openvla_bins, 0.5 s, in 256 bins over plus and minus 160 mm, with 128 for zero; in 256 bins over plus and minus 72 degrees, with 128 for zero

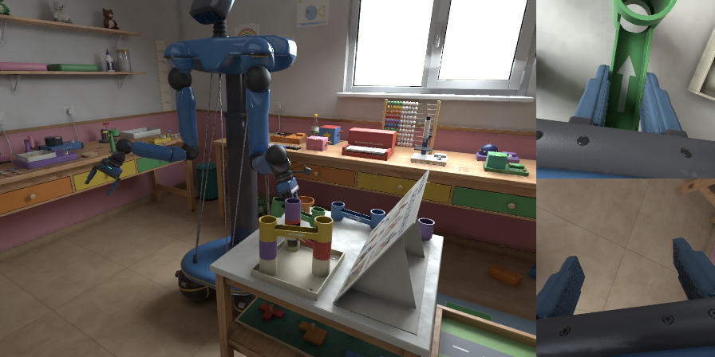R -787 41 1427, -51 86 -7, -83 -51 -22, 94. L 105 124 1132, 34 94 7, -34 20 -92, 34. Base. Camera 543, 0 -95 -32

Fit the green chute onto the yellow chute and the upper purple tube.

128 128 128 128 128 128 255 89 115 85 109 58 142 0 128 128 128
